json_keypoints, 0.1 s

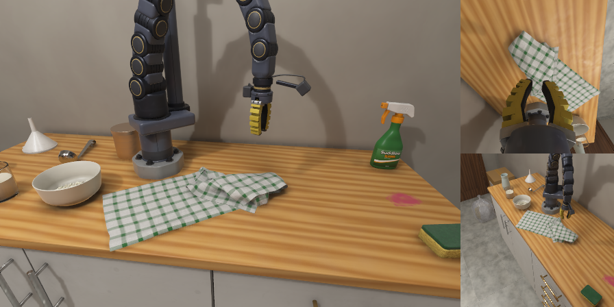R 319 153 1105, 0 0 -100, 33 -94 0, 18. Camera 713 -247 1297, -71 55 -43, 61 79 0
{"arm": {"points": [318.9, 152.4, 1225.2, 312.6, 170.5, 1105.2, 325.4, 134.5, 1105.2]}}

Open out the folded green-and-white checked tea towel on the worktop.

{"arm": {"points": [317.7, 135.1, 1200.0, 307.2, 153.2, 1080.0, 327.3, 116.1, 1080.0]}}
